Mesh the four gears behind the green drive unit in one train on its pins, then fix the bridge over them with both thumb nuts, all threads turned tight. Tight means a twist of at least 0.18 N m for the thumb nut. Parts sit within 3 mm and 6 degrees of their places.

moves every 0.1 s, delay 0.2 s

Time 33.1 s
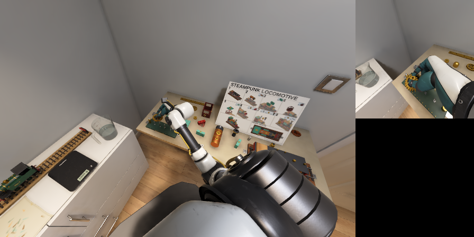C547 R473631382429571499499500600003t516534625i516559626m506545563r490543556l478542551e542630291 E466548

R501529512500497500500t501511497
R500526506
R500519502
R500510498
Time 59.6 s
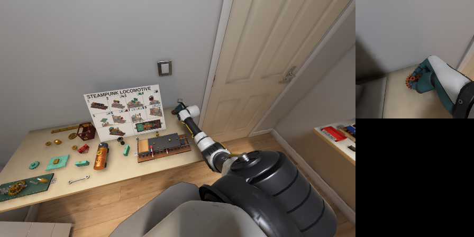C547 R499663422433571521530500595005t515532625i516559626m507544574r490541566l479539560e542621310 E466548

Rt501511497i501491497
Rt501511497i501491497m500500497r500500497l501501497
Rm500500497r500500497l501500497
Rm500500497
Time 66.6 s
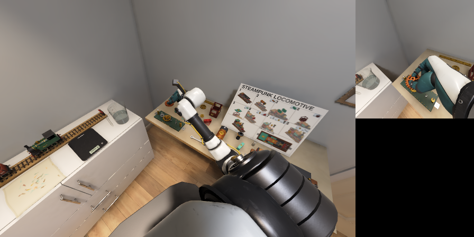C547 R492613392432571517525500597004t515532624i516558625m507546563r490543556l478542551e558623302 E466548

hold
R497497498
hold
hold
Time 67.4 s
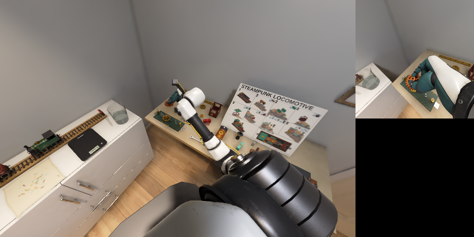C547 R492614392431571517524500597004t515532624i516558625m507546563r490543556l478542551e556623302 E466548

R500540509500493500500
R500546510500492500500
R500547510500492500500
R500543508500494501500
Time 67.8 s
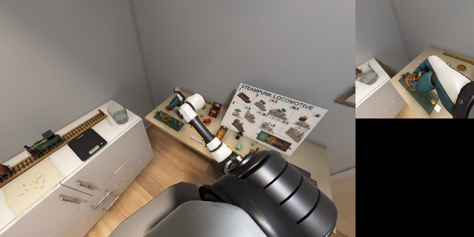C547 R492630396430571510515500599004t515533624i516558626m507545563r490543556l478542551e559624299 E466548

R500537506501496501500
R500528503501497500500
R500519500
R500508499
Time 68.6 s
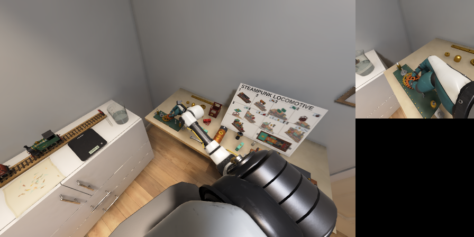C547 R492648398429571505507500600004t515533624i516558626m507545563r490543556l478542551e557625297 E466548

hold
hold
R499499499501501500500
R498500500503504500500
R498502499503505500500
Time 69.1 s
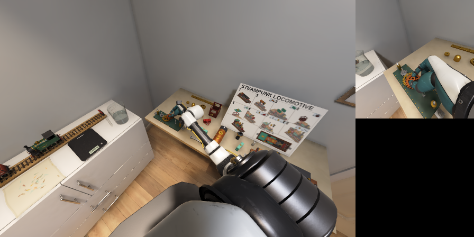C547 R492648398429571506508500600004t515533624i516558626m507545563r490543556l478542551e557625297 E466548

R498503499
R499504499501501500500
R500504499
R500504499
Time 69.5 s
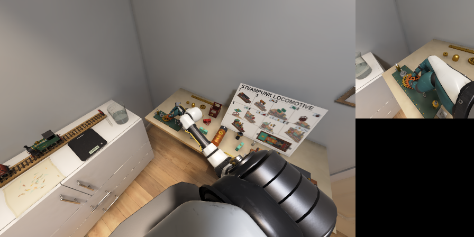C547 R491649399430570511512497599004t515533624i516558626m507545563r490543556l478542551e554627295 E466548

R500504499
R499504499
R499504499
R500504499
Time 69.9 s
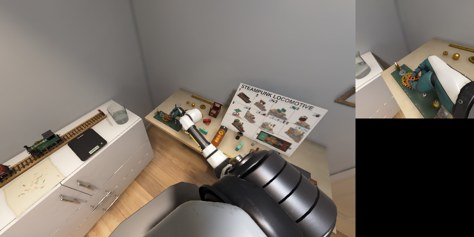C547 R491652399430570511512496599004t515533624i516558626m507545563r490543556l478542551e554627294 E466548

R500504499
R500504499
R499504499
R499504499
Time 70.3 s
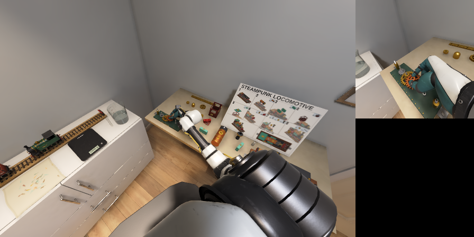C547 R492654399430570511512496599004t515533624i516558626m507545563r490543556l478542551e553627294 E466548

R499504499
R499504499
R499504499
R500503499
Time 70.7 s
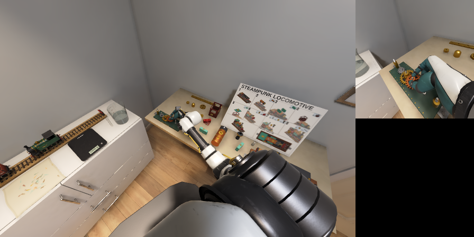C547 R492656399430570511512497599004t515533624i516558626m507545563r490543556l478542551e553628294 E466548

hold
hold
hold
hold
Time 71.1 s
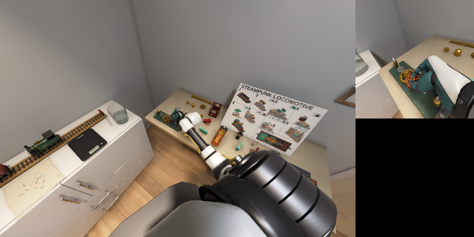C547 R492657399430570511512496599004t515533624i516558626m507545563r490543556l478542551e553628294 E466548

Rt501505499i501495499
R499499499t499500500i500500501
Rt500498500i500502500
Rt500496500i500504499
Rt500494500i499507499m500500502r500499502l500499501
Rt500494500i499507499m500498506r500497503l501498505
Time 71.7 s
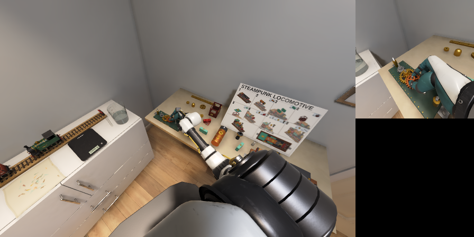C547 R492658399430570511512497599007t515531624i516560627m507545563r490543556l478542551e552628294 E466548

Ri499503500m500499504r500498506l500499503
Rt500499500m499499507r500499504l501498506
R500492500m499500505
R500479501m500500505r500500502
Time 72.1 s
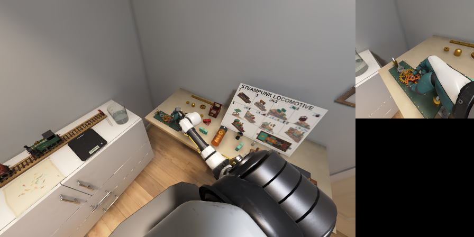C547 R492658399430570511512497599015t515526624i515566626m507544568r490540560l478540554e552628294 E466548

R507472510500500499500t500502500m500500502r500500502l500500502
R518474525499500497500m500500502r500500502
R528482539498499496500r500500502
R533490548498499495500r500500502
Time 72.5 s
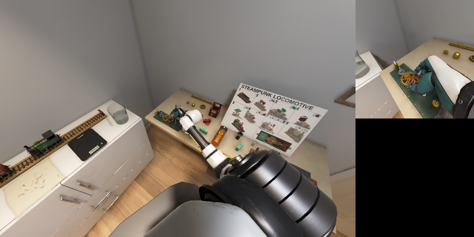C547 R493651401430571511512497599013t515527624i515566626m506544573r490540563l478539559e556625299 E466548

R532498547498499495500r500500502
R529503543498500495500
R522509531
R512514516499500498500
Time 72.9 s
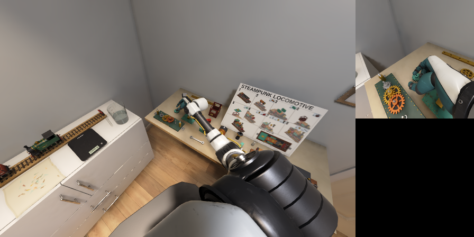C547 R504648417434575508511499599012t515528624i515566626m506543574r490540565l478539559e557618310 E466548

R504514504
hold
hold
R500498498
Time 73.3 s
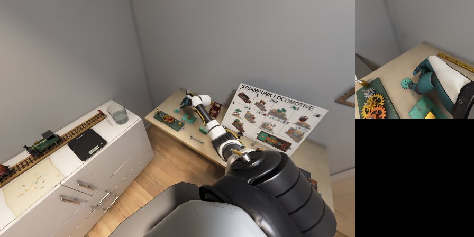C547 R511654425436577506510501599012t515528624i515566626m506543574r490540566l478539559e553613318 E466548

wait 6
R500498498
hold
hold
hold
R495503500501496500500t500497500i500503499
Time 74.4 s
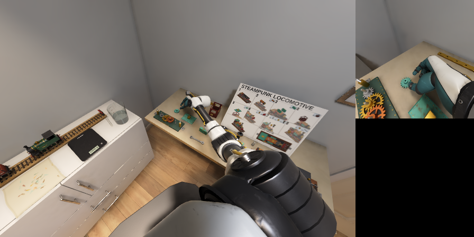C547 R511654425436577507511500599012t515528624i515566626m506543574r490540566l478539559e553613317 E466548

R489509500501492500500
R484514500500491501500i500503500
R483515500500494500500
R485513499
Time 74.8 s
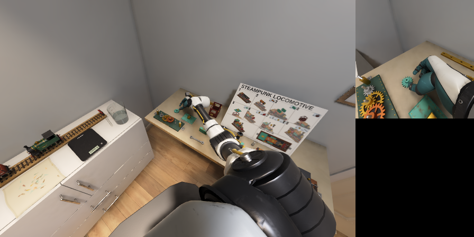C547 R508658426436577502503500600016t515525624i515568625m506544574r490540566l478539559e549612320 E466548

R489509498
R494504498
R497500498
hold
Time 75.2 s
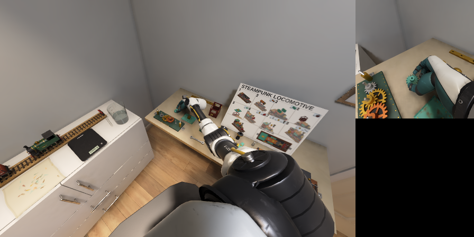C547 R503663426436577500500500600017t515525624i515569625m506544574r490540566l478539559e544611322 E466548

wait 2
Rt500505500i500495500
hold
Rt500505500i500494500
Rt500504500i501494500
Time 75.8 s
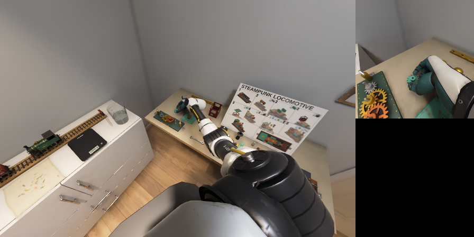C547 R503663426436577501501500600012t515528624i515566626m506544574r490540566l478539559e544611322 E466548

Rt500503500i501494500
Rt500503500i501494500
Rt499504500i500494500
Rt500501500i500497499
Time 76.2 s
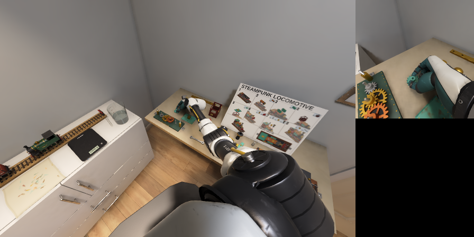C547 R503663426436577501501500600006t515532624i516560626m506544574r490540566l478539559e544611322 E466548

Rt501506498i501493497m500500499r500500499l501500499
Rt501510497i501490496m500500497r500500497l501500497
Ri501491497
Rt501511497m500500497r500500497
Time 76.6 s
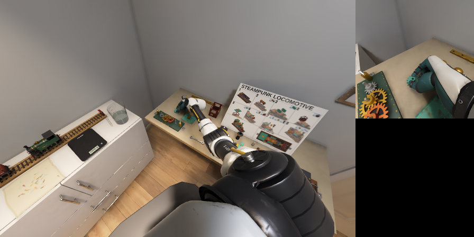C547 R503663426436577500501500600004t515532624i516558625m506544573r490540565l479539558e544611322 E466548

Rm500500497r500500497l501501498
Ri502491497m500500497l501501498
Rt501510497m500500497r500500497l500500498
Rm500500497r500500497l500500498
hold
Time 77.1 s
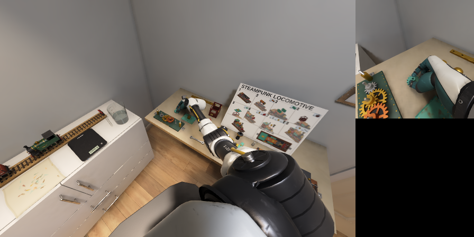C547 R503663426436577501501500600004t515533624i516558625m506544568r490540560l479540555e544611322 E466548

Rm500500497r500501498l500501498
hold
Rm500500497r500501498l500501498
R500495499
R500492499
R500485498m500501499r499502499l500501500
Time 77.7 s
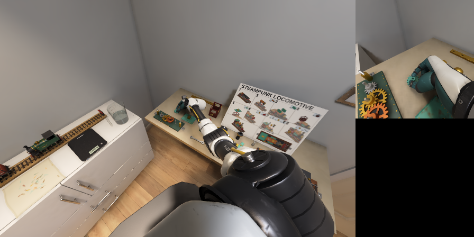C547 R503663426436577500501500600004t515533624i517558625m506544564r490541557l478541552e544611322 E466548

R500477498
R500471491500501500500
R499469478500502500500
R498472463500504501500
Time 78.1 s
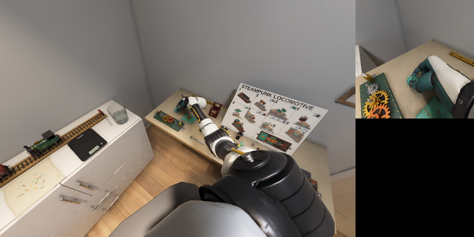C547 R503657426436577501501500600004t515533624i517558625m506545563r490542556l478542551e547612320 E466548

R497475453500505501500
R496480448500505501500
R496484447500505500500
R496489451500505500500
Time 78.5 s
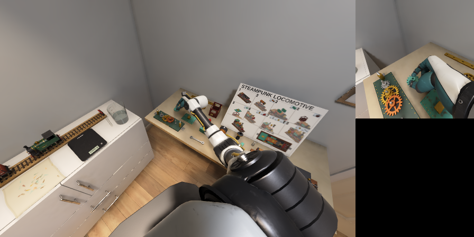C547 R502647412436577505507500600004t515533624i517558625m506545563r490542556l478542551e560619306 E466548

R496495456500505501500
R497503469
R498511483
R499511495499500500500
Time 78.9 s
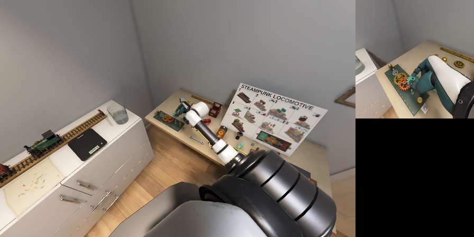C547 R501644396436577509513499599004t515533624i517558625m506545563r490542556l478542551e566623296 E466548

hold
R499501500
hold
hold
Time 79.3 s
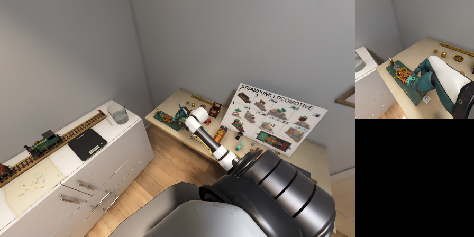C547 R501647392436576509514500599004t515533624i517558625m506545563r490542556l478542551e566624292 E466548

hold
Rt502510497
hold
hold
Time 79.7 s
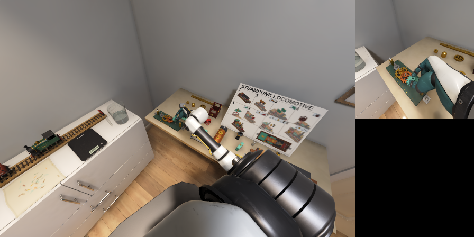C547 R501648392436576509514500599004t515533624i517558625m506545563r490542556l478542551e566624292 E466548

hold
hold
R499499500
hold
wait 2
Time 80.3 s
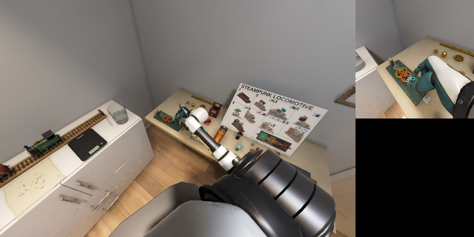C547 R501648392436576509514500599004t516533624i517558625m506545563r490542556l478542551e566624292 E466548

hold
R498499500501504498500
R497500500501507496500
R497501500501506496500
R498503500
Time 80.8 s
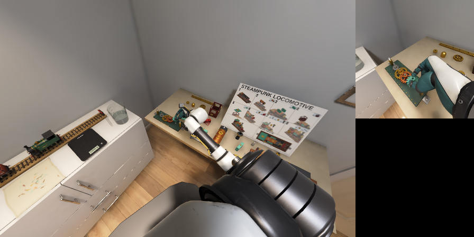C547 R500648392438578512519499598004t516533624i517558625m506545563r490542556l478542551e562626291 E466548

R499505499
R500505499
R500504499
R500504499
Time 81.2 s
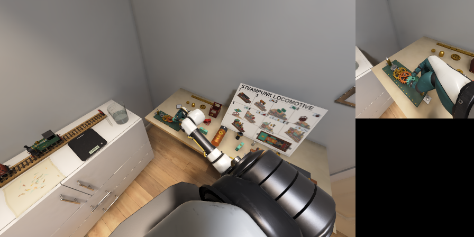C547 R500650392440579514521498598004t516533624i517558625m506545563r490542556l478542551e560627290 E466548

R499504499
R499505499
R499504500
R500504499
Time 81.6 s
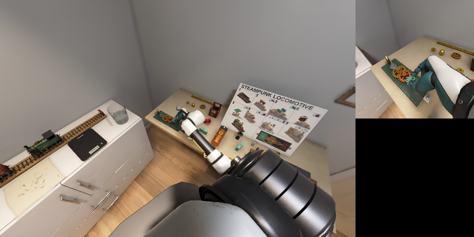C547 R500653392440579514521498598004t516533624i517558625m506545563r490542556l478542551e559628289 E466548

R500504499
R499505499
R499505500
R499504500
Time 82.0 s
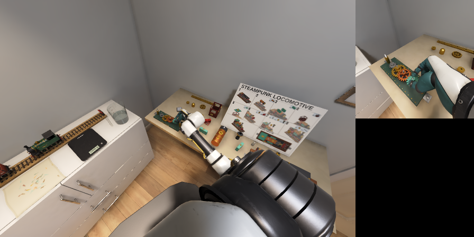C547 R501655392440579514521499598004t516533624i517558625m506545563r490542556l478542551e559628289 E466548

R499504499
R499504499
hold
hold
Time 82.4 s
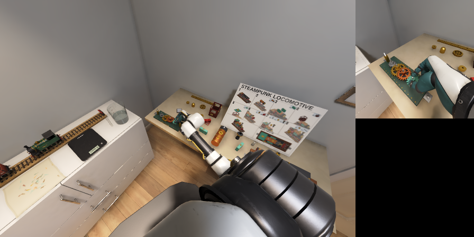C547 R500657392440579514521498598004t516533624i517558625m506545563r490542556l478542551e558628288 E466548

hold
Rt501508498i501493498
Rt500503499i500498499
Rt500499500i500501500
Rt500497500i500503500
Rt500495500i500504500
hold
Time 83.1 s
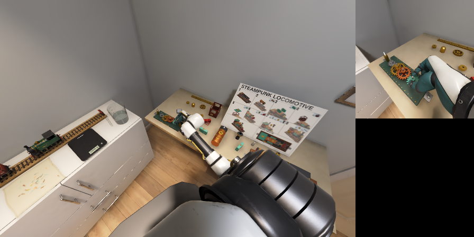C547 R500657392440579514521498598005t516532624i516559625m506545563r490542556l478542551e558628288 E466548

Rt500499500i499504500m500499503r500499502l500499502
Rt499500500i499503500m500498504r500499504l500499503
R499497500m500499508r501497505l501498505
R499487500i499501500m500500505r500499506l501499503
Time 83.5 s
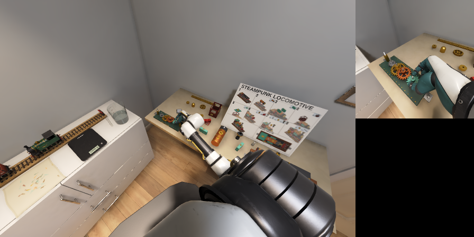C547 R500657392440579514521498598012t516528624i516564625m506544564r490542557l478542552e558628288 E466548

R501474500500501500500m500500503l500500502
R512465504500504499500m500500502r500501503l500500502
R525464508499508497500m500500502r500500502
R539470513498513496500m500500502r500500502l500500502
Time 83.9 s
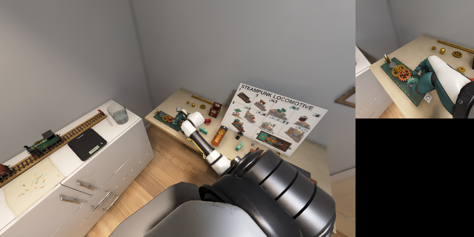C547 R501651393440579515522498598012t515528624i515565626m507543570r490540563l478540556e561627290 E466548

R546478516497516496500m500500502l500500501
R549485518497517496500m500500502r500500501
R548488518498516495500m500500502l501499501
R541491515498514496500
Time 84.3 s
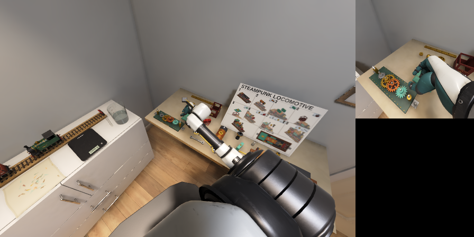C547 R517641398447582522539500592012t515528624i515566626m507543573r490540566l478540558e574618297 E466548

R531492512499511497500
R517495507499507498500
hold
hold
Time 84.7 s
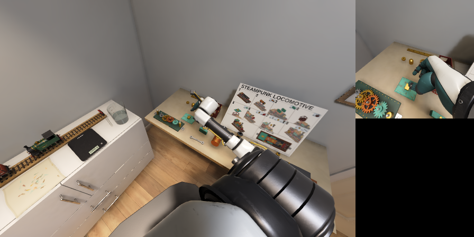C547 R532638404455585529554500584012t515528624i515566626m507543574r490540566l479539559e581612300 E466548

hold
R499498499
hold
B506497500
